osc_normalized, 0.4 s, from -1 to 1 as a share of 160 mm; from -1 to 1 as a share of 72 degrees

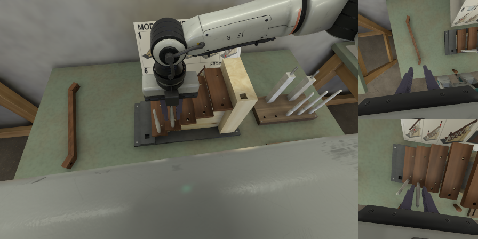R 386 -21 889, 0 1 -100, -3 -100 -1, 26. L 390 380 1078, 1 0 -100, 0 -100 0, 35. Base. Head -8 62. Camera 134 -9 1333, 47 -6 -88, -14 -99 0

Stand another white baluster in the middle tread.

[0.000, -0.002, 0.263, 0.000, 0.000, 0.000, 0.59, 0.000, 0.000, 0.000, 0.000, 0.000, 0.000, 0.46, 0.000, 0.000, 0.000, 0.000, 0.000]
